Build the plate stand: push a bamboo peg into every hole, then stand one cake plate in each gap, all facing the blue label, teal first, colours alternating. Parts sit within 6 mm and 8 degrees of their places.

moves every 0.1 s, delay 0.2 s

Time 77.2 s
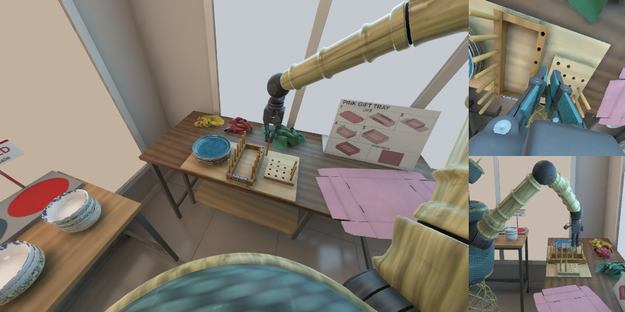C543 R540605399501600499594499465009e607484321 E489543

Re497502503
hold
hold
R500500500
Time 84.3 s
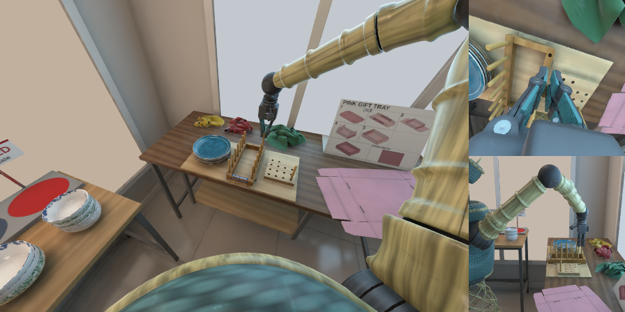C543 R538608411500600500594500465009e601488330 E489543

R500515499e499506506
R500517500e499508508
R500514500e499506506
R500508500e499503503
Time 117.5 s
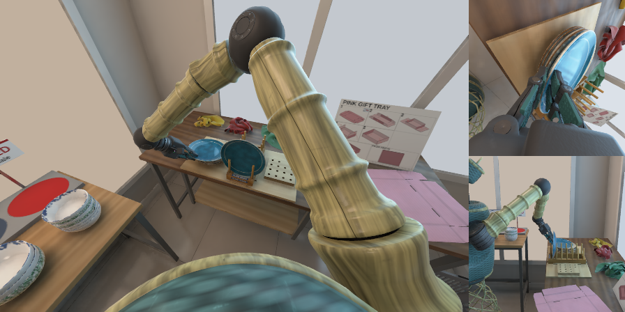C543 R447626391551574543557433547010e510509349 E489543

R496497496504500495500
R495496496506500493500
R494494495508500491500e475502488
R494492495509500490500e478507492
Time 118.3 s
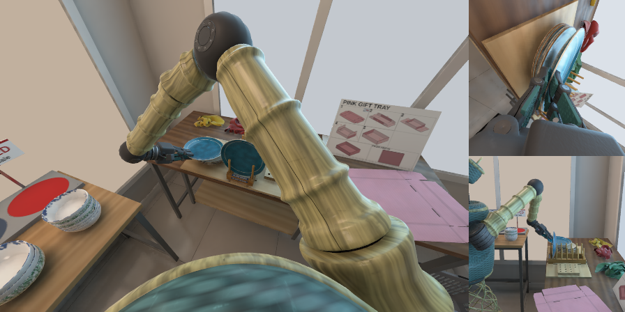C543 R444622388565554553542416534006e494511342 E489543

hold
R499499500502500499500
R499494502504502501500
R498487503507505502500
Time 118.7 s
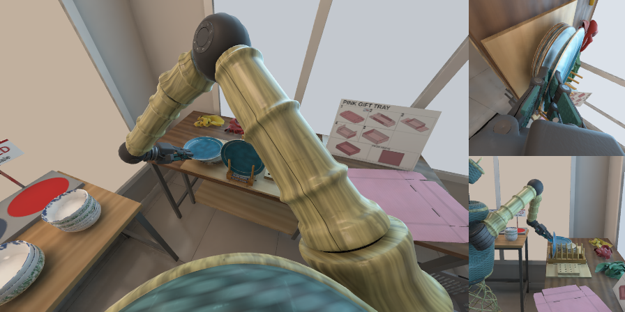C543 R444622388565553554541415534006e494511342 E489543

R495479506512509503500e493495493
R492472510517513505500
R491464513521516507500
R492457515524517508500e489490485
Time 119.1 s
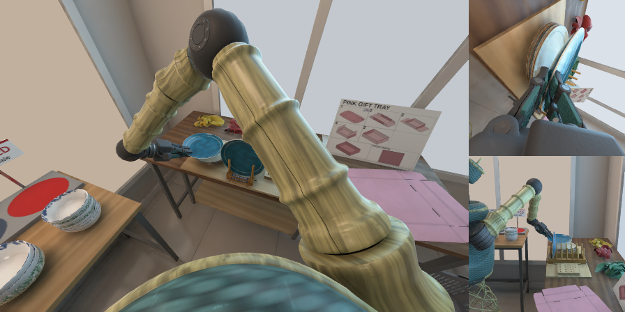C543 R443617390568550554547414522006e492510340 E489543

R495455515525518509500e497494493
R500457515525518509500e499494494
R508460514525519508500e500490491
R514461510525519508500e502487491
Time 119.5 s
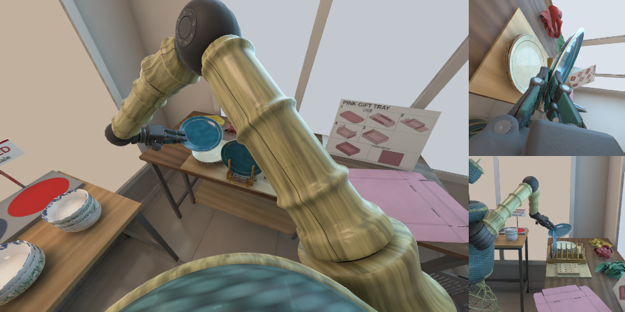C543 R439600396575543550558422479006e489506336 E489543

R520461508525519508500
R524462508524518508500
R526461508524518509500e513481493
R528461506524519509500
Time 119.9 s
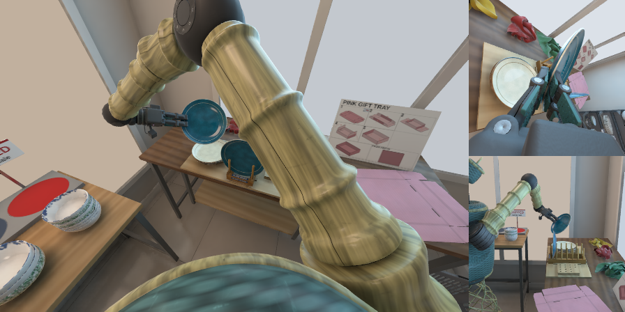C543 R445583401583537541555447436006e490501332 E489543

R533463504524519508500
R537468501524518508500e521477492
R544480495521517507500e527476493
R552493491518515506500e525473486
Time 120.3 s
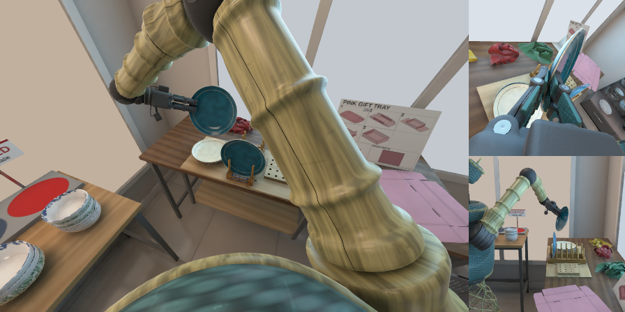C543 R458566404588537529537484409006e497491328 E489543

R553504488515512505500e518473480
R551512485513510504500e510476477
R543524485508507502500e507486487
R536535487504504500500
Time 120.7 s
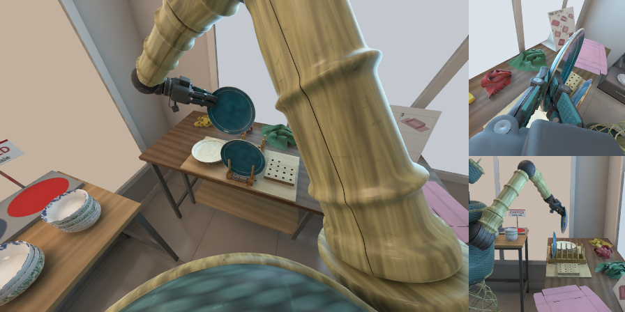C543 R480562401589540520515516402006e508479322 E489543

R524544492501502500500e502508510
R513547495e497516517
R504547498e490521519
R501545499e487522519
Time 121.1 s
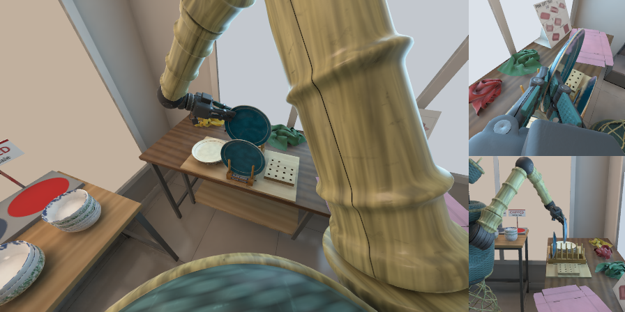C543 R496577395589542518507525404006e511477321 E489543

R500537499e488520515
R499526499e491515510
R499513498
R499503499
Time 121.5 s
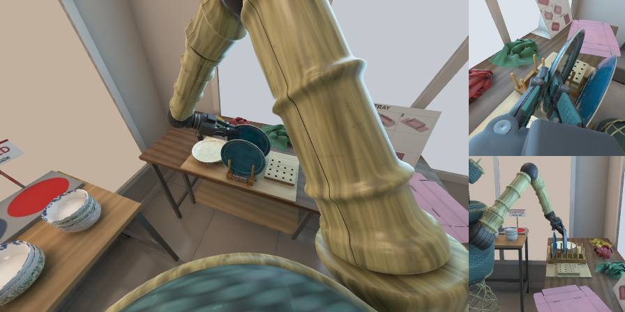C543 R498596395589541517507525403006e507486329 E489543

R500499500500500499500
hold
hold
R499500500
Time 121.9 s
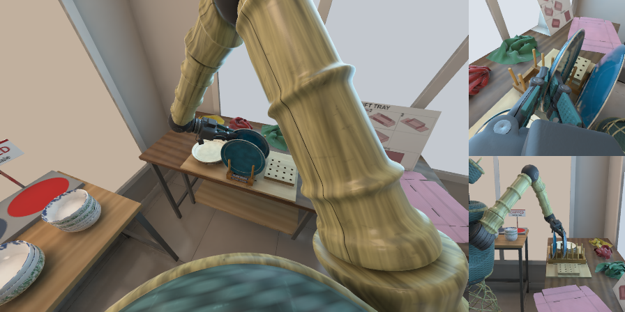C543 R498600395589542517507525403006e506488330 E489543

R499501500499500499500
R499503500
R500503500
R500502499
hold
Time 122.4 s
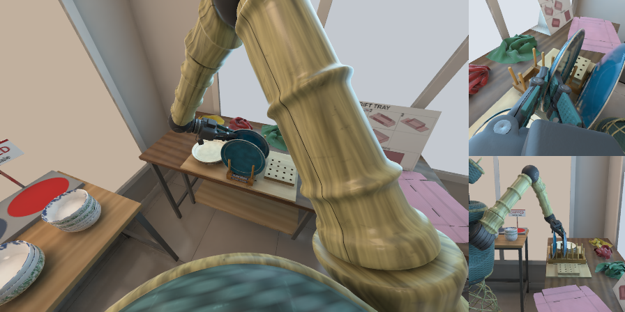C543 R497601395589542517507524403006e505488331 E489543

hold
hold
R500499500500500500510
R500499500500500500508
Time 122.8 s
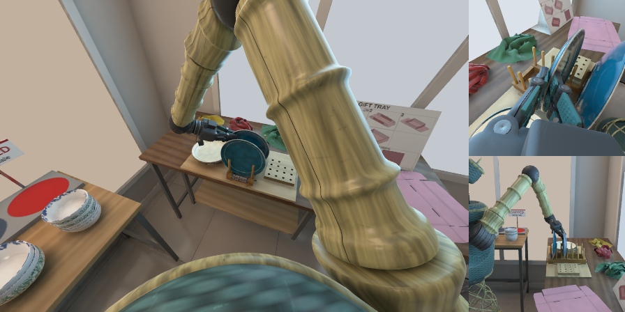C543 R497602395589542517507524403006e505489331 E489543

hold
hold
R491497498
R476489495e489500494
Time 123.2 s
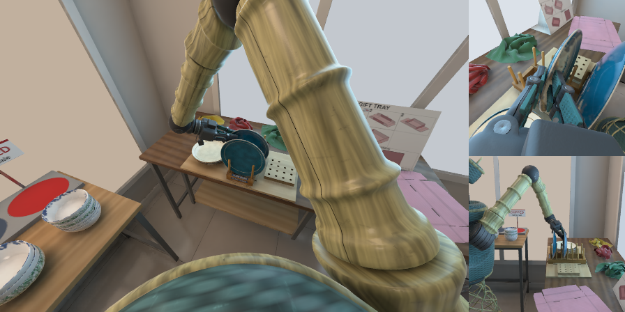C543 R497601395589542517507524403014e505489331 E489543

R467487494496495500500e489499493
R469493496490487500503e495498495
R477500498485482500505e504497499
R481505500482478500500e511496502
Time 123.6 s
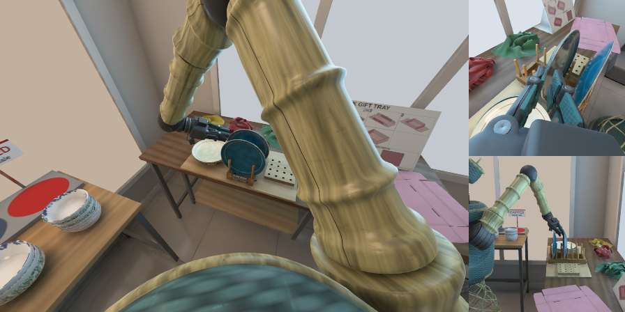C543 R487598393588543520513520403014e502488329 E489543

R483507501481475500503e515495504
R483507500481475500500e518495506
R483507500481476501503e521496507
R483508500480475501500e524498509
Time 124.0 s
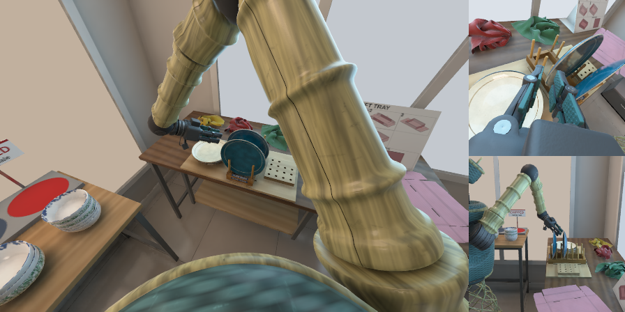C543 R478600393578550536545493411023e506487329 E489543

R484508501480475500503e525500511
R484508500480476500500e526501512
R483508500480476501503e528504514
R483507500480476501500e529506515
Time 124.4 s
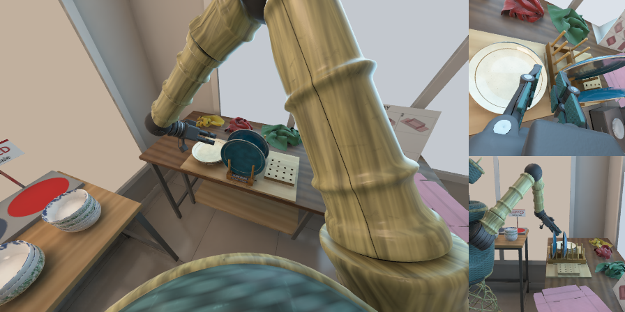C543 R470603393562564546574470440029e515486333 E489543

R484507500481476501503e529509516
R484508500481475501500e529512518
R484509500480475501504e527515519
R483508500480476501500e525518520
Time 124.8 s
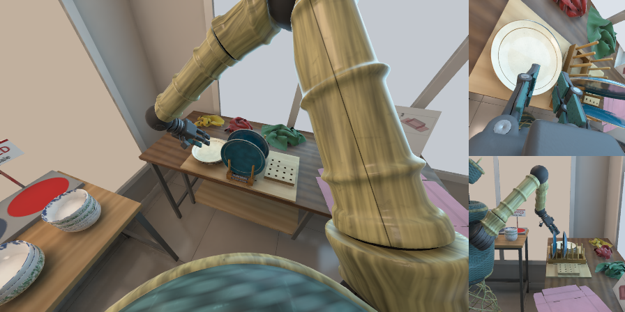C543 R463606393544578544589459483035e527488340 E489543

R484509499480476501504e523523521
R484511499480475500500e521526522
R486512500482478500500e516527521
R488512501484481501500e511526518
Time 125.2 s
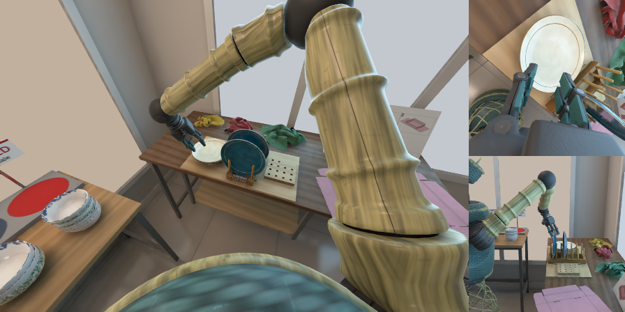C543 R455610393529590532587461530043e538496348 E489543

R493518502488486501500e507524515
R499528503493491500500e503523513
R502526503497495500500e501518510
R501512501
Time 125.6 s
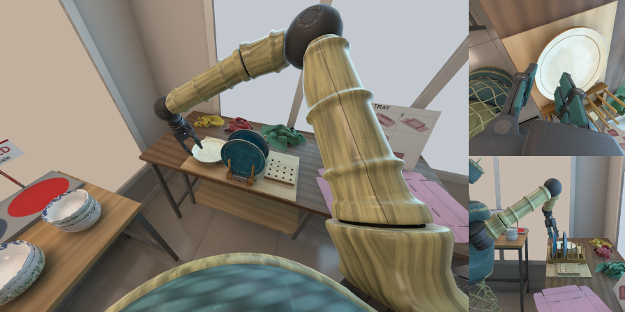C543 R451618394522596519576471559043e542508356 E489543

hold
R500499499
hold
R500508500
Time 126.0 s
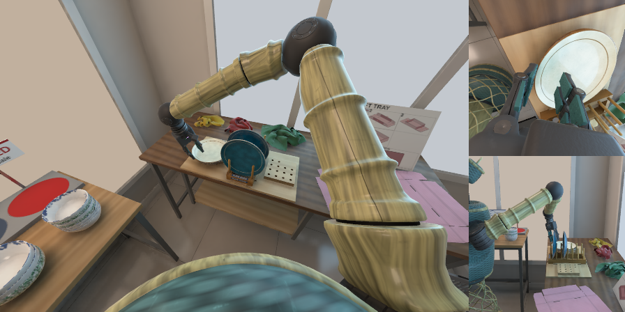C543 R451623394521596518574472561043e542513359 E489543

R499521499
R499526499
R499521500e498513506
R499511498502500498497e493506502
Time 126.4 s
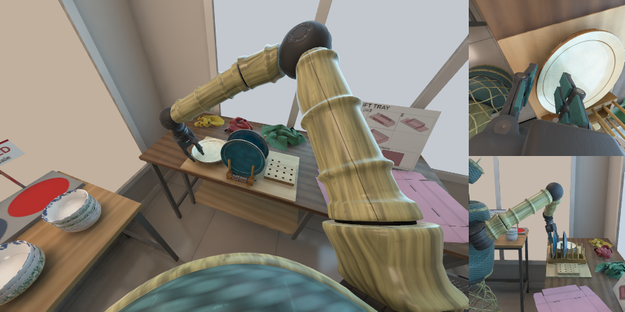C543 R451629394521596518574472561043e541514360 E489543

R497504497505500494500
R494504494508500490495
R493503494510500489500
R494502494508500491495
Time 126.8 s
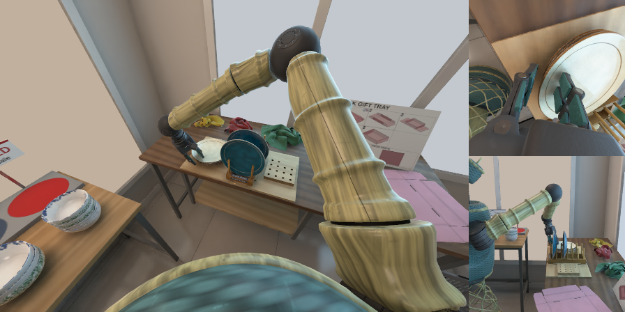C543 R451633394528593523572464559040e535516360 E489543

R496501496505500494500
R498501498502501498466
hold
hold
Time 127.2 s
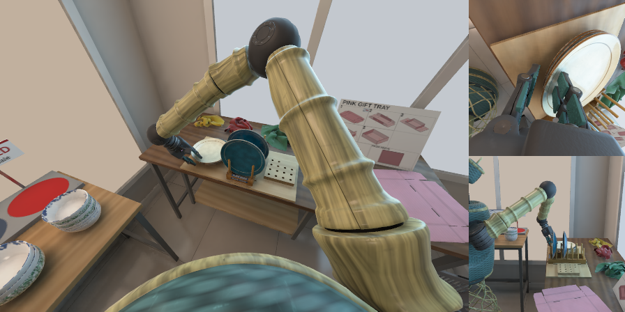C543 R449633393539586532566449555032e522513355 E489543

R498505497499500501500
R498505497
R498502497
R497499497e507502503
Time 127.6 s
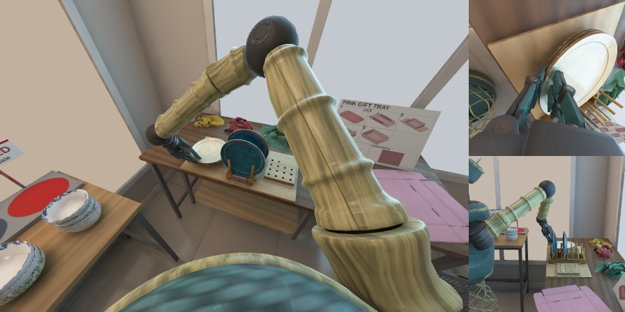C543 R449632393541585534565447554017e520512354 E489543

R497498497499500501500
R497498497500500500500
R497496497501500499500
R498495498502501499500
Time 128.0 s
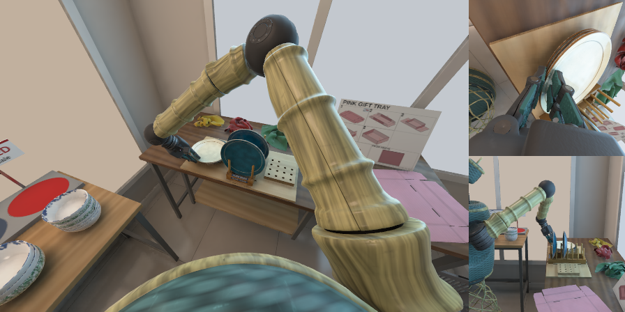C543 R449631392542584534565446554014e520512354 E489543

R498496498502501498500
R497497498502500497500
R496497497503500496500
R497497497504500496500
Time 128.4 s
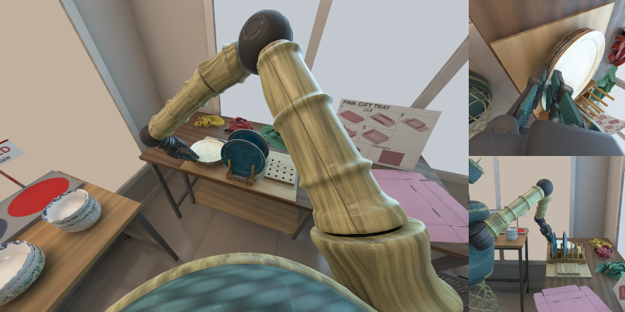C543 R448629391546581537562441551011e516510352 E489543

R497497497504500496500e487500495
R496497497503500495500
R496497497503500495500
R496497497504500496500
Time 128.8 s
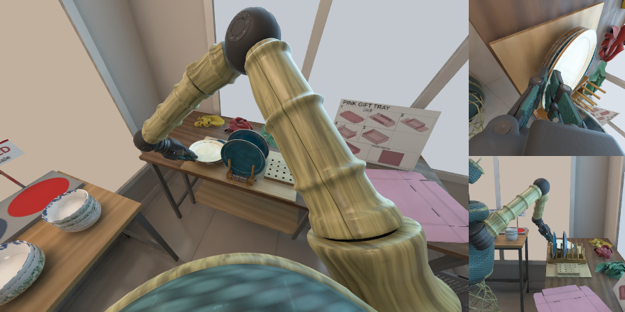C543 R447628391552574543558433547008e509509349 E489543

R496497496505499494500
R495496496506499493500e479502490
R494493496508500490500e479508493
R495493495509500489500e480513497
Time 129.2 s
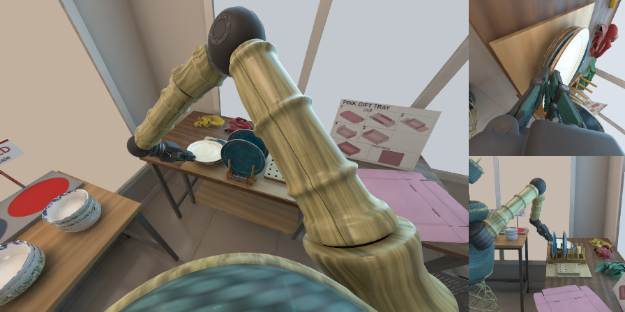C543 R445626389558566548551425542006e501509345 E489543

R497495497507500492500e486510498
Re494504499
hold
R500499499
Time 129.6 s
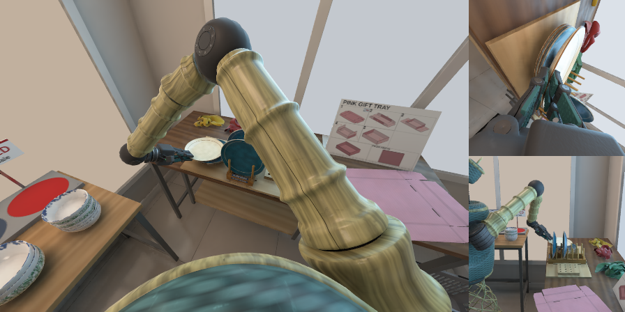C543 R444624388565554554541416534006e494513343 E489543

R499499499
R498494501504503500500
R496487503508506502500
R493478505512509504500
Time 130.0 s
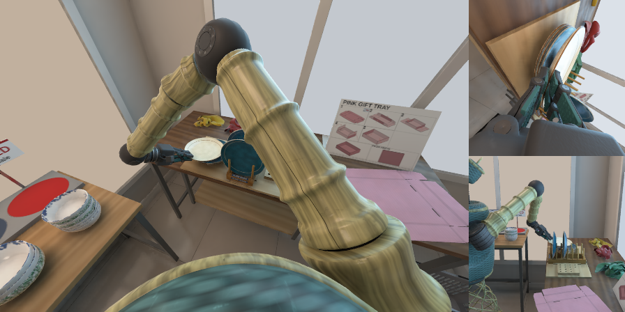C543 R444624388565554553542416534006e494513343 E489543

R491469507516512506500e491491489
R489461509521515507500e490491487
R489455512524518508500
R492454512525519509500e490489485
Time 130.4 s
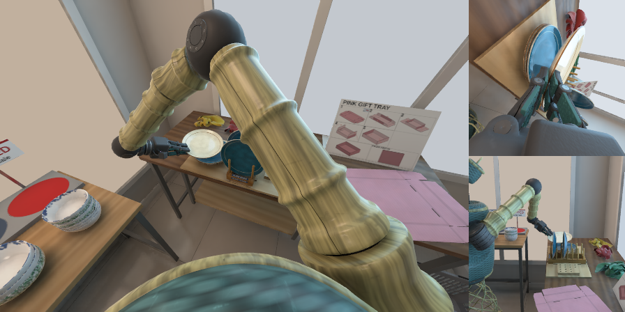C543 R440613391570549552553416509006e491510340 E489543

R497454511525519509500e498492493
R505458508524518509500e501489493
R512461507524519509500e503485490
R517461504525519509500e505482489
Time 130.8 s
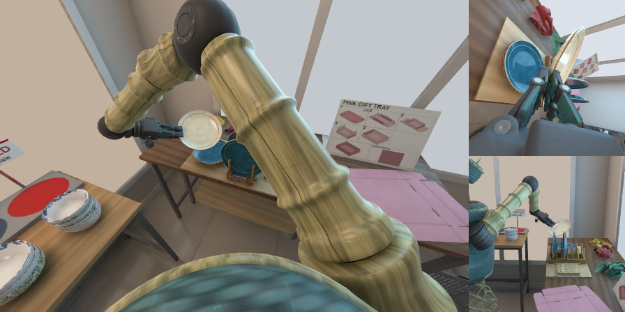C543 R438593396578542547560430462006e488506335 E489543

R520461502524519509500e509480489
R523460502524519509500e511478489
R526461501524519509500
R529463499524519509500
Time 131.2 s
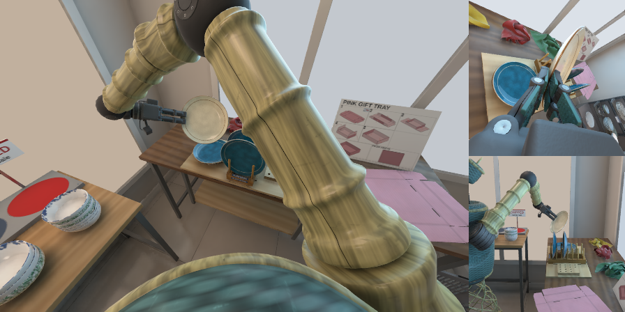C543 R446576397584540537552461424006e491498331 E489543

R534466496523519508500e521474488
R543478491521518508500e525472486
R551492487518515507500e522469479
R553503485515513505500e512470470
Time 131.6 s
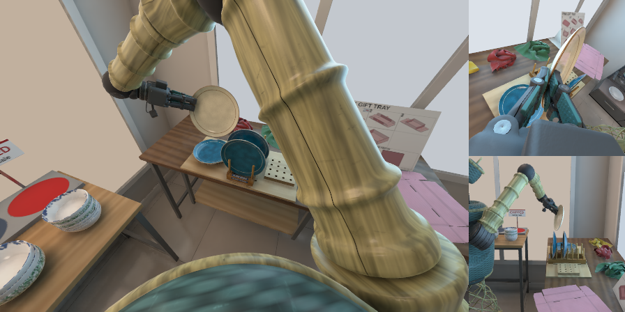C543 R460562396587541526529500404006e500486325 E489543

R551511484512511504500e512476476
R545523485508507502500e515486491
R538535487504504501500e512496503
R525544491501502500500e501508511
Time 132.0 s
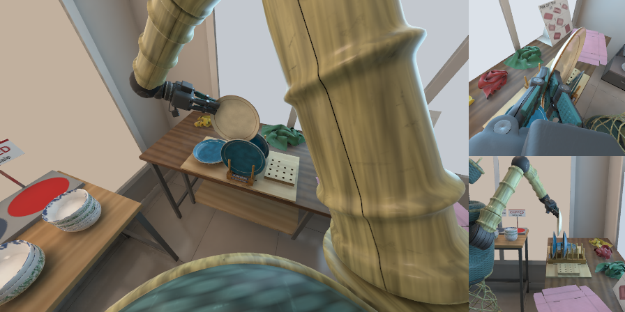C543 R483564390587544520510524403006e508473315 E489543

R512547495e493516516
R504548497e487521519
R501544499e485522518
R500536499e487519515
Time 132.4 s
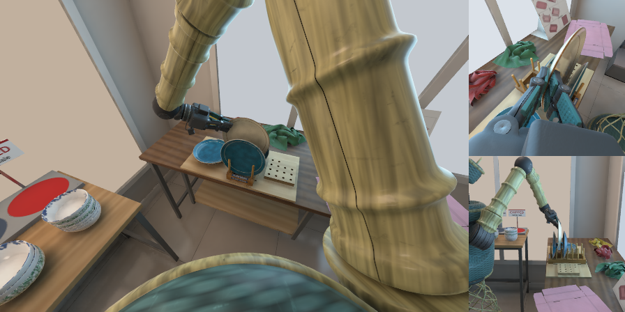C543 R492584386587545519507526404006e510475319 E489543

R499527498
R499514498
hold
R500499500
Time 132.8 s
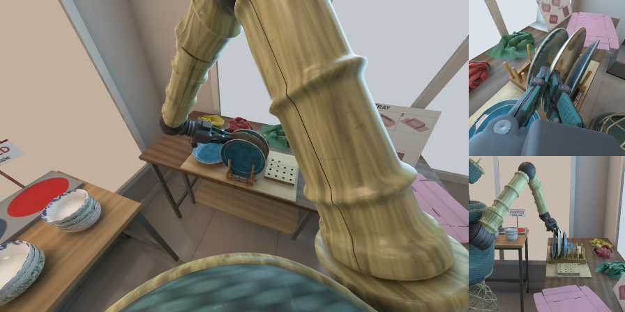C543 R492599386587545519508526404006e505483325 E489543

hold
hold
R500500500
R501501500
R501503500
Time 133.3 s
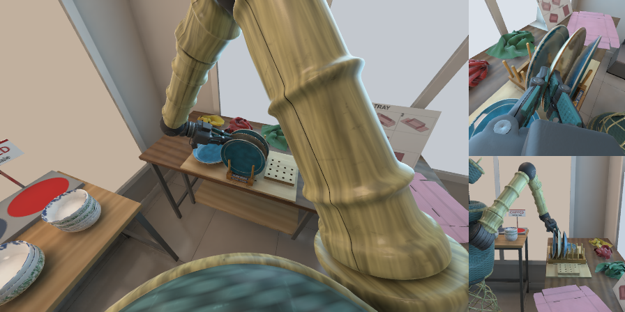C543 R492599386587545519508526404006e505484326 E489543

R500503500
hold
R500500499
hold
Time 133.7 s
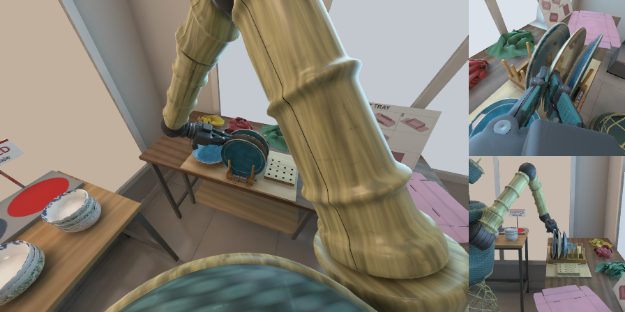C543 R493601386587545519508526404006e504485326 E489543

hold
R500500500500501500510
R500500500500501500508
hold
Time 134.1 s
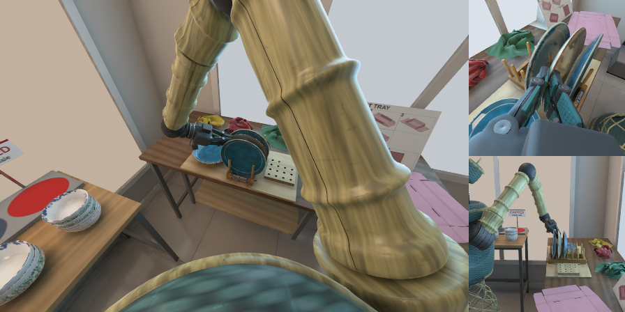C543 R493601386587545519508526404006e504485326 E489543

hold
R498499499
R485492496e496500497
R471486494498498500500e491499494
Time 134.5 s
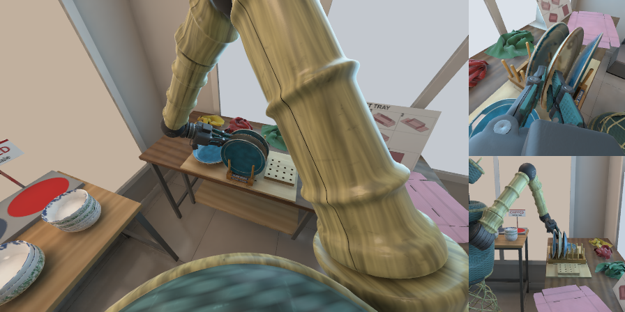C543 R493601386588545518507526404014e504485326 E489543

R468489496493491500500e493499495
R473497499488484500506e501499499
R481504503484479500500e509499504
R485508505481476500509e514499508
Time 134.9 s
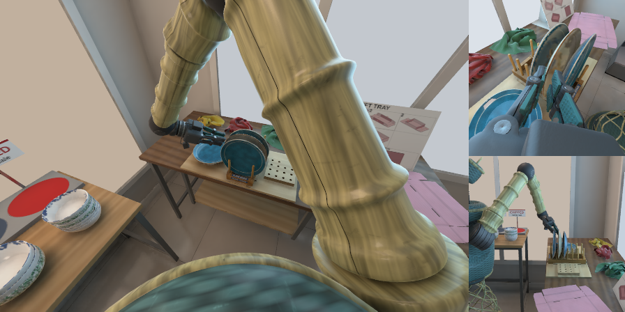C543 R483597385586546522513521403014e501485325 E489543

R485509505480475499500e518499510
R484509504481475500500e520500511
R485509504481475500503e523500511
R486509504481475500506e525501513
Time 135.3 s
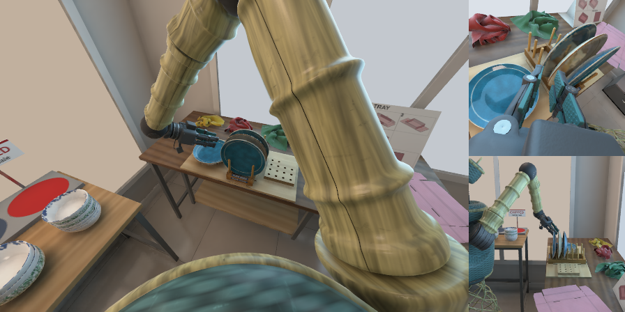C543 R475600386577553536546495411023e506484327 E489543

R485509504481475500500e526503515
R484509504480475500503e528505516
R485509504480475500500e529507517
R486509504481475501503e529510518
